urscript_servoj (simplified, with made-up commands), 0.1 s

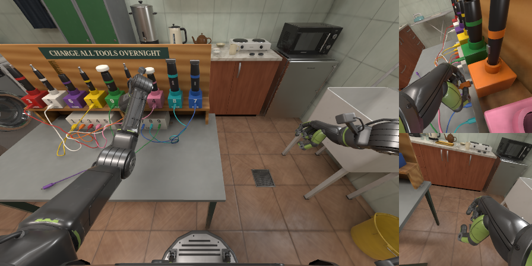R joints -9 127 -23 119 50 0 103, 440 -374 166, 16 43 -89, 96 -26 4, 16, tips 17 25 107, 17 69 108, 7 43 74, -10 40 66, -21 39 59. L joints 59 7 -13 61 -28 -101 95, 670 336 147, 39 6 -92, 7 -100 -4, 0, tips 17 -37 105, 18 -60 108, 6 -45 63, -10 -43 55, -22 -42 51. Torso joints 386. Base. Head 0 46. Camera 104 -1 556, 69 0 -72, 0 -100 0
right: servoj([-0.1529, 2.2194, -0.4092, 2.0766, 0.8701, 0.0078, 1.7962])
right: rq_move(213)
right: set_thumb([0.017, 0.025, 0.107])
right: set_index([0.017, 0.069, 0.108])
right: set_middle([0.007, 0.043, 0.074])
right: set_ring([-0.010, 0.040, 0.066])
right: set_little([-0.021, 0.039, 0.059])
left: servoj([1.0322, 0.1202, -0.2187, 1.0561, -0.4837, -1.7567, 1.6535])
left: rq_move(254)
left: set_thumb([0.017, -0.037, 0.105])
left: set_index([0.018, -0.060, 0.108])
left: set_middle([0.006, -0.045, 0.063])
left: set_ring([-0.010, -0.043, 0.055])
left: set_little([-0.022, -0.042, 0.051])
set_torso([0.386])
set_base([0.000, 0.000, 0.0000])
set_head([0.0005, 0.8011])

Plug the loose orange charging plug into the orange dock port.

right: servoj([-0.1502, 2.2188, -0.4112, 2.0782, 0.8696, 0.0073, 1.7957])
right: set_thumb([0.016, 0.025, 0.106])
right: set_index([0.017, 0.070, 0.108])
right: set_little([-0.021, 0.040, 0.059])
left: servoj([1.0250, 0.1218, -0.2168, 1.0505, -0.4870, -1.7501, 1.6623])
left: rq_move(255)
left: set_thumb([0.022, -0.064, 0.083])
left: set_index([0.025, -0.029, 0.085])
left: set_little([-0.022, -0.042, 0.050])
set_base([0.000, 0.000, 0.0002])
set_head([-0.0017, 0.7997])
